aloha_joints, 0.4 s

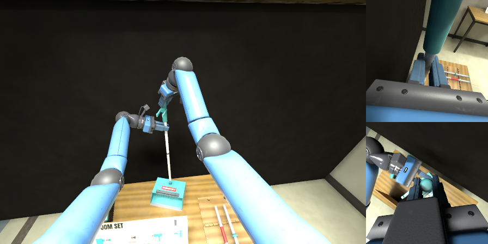R joints -20 80 50 16 -99 -22, 752 97 756, 36 42 -83, 76 -65 0, 23. L joints 7 57 51 68 -93 108, 753 95 603, 18 -91 -37, -98 -20 0, 14. Torso joints 687. Base. Head 0 34. Camera 119 0 1075, 82 0 -57, 0 -100 0
[0.129, 0.991, 0.884, 1.186, -1.622, 1.878, 0.15, -0.354, 1.395, 0.869, 0.281, -1.735, -0.388, 0.25, 0.687, 0.000, 0.000, 0.000, 0.002, 0.601]

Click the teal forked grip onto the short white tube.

[0.129, 0.991, 0.882, 1.186, -1.621, 1.877, 0.00, -0.353, 1.368, 0.890, 0.285, -1.727, -0.388, 0.00, 0.687, 0.000, 0.000, 0.000, 0.005, 0.602]
